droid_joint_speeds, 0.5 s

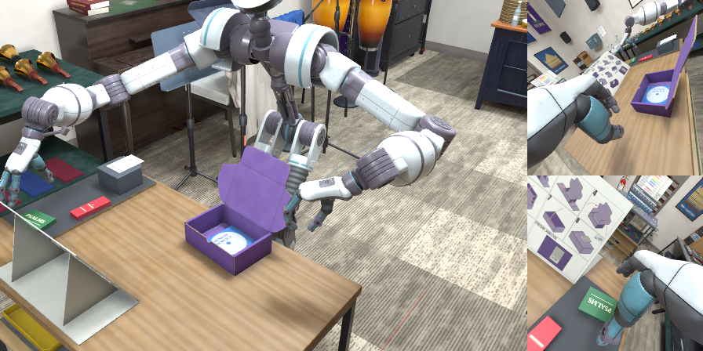R joints 82 43 -43 81 49 -71 20, 908 -342 935, 0 0 -100, 100 7 0, 119, tips 21 -20 148, 30 134 152, 6 137 151. L joints 44 72 -6 95 114 -70 -53, 657 500 1020, 14 -22 -97, -54 80 -26, 30, tips 21 -33 153, 30 -83 154, 6 -83 155. Torso joints 446. Base. Camera 1652 1006 1841, -72 -46 -52, -55 83 2

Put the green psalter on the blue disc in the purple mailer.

[-0.10, -0.05, -0.01, -0.09, -0.05, 0.15, -0.04, 0.14, 0.000, 0.029, 0.008, 0.000, -0.033, 0.006, 0.000, -0.030, 0.006, 0.00, 0.00, 0.00, 0.00, 0.00, 0.00, 0.00, 0.75, 0.000, 0.000, 0.000, 0.000, 0.000, 0.000, 0.000, 0.000, 0.000, 0.000, 0.000, 0.000, 0.000]
